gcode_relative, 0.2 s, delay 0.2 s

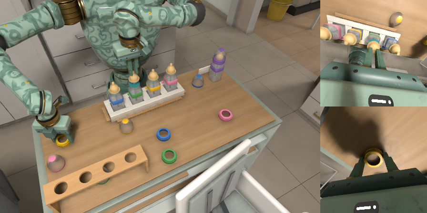R 490 -431 28, -1 1 -100, 50 86 0, 54. L 445 -110 199, -1 -1 -100, -1 -100 1, 10. Base. Camera 1050 -308 725, -58 30 -76, 46 89 0

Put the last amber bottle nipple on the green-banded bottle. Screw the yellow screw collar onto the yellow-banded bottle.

T1 G91 G1 X0.0 Y0.0 Z0.0 A0.0 B0.0 C0.0 S50.5
T2 G91 G1 X0.4 Y-0.3 Z-8.1 A-0.2 B-0.3 C0.0 S29.8
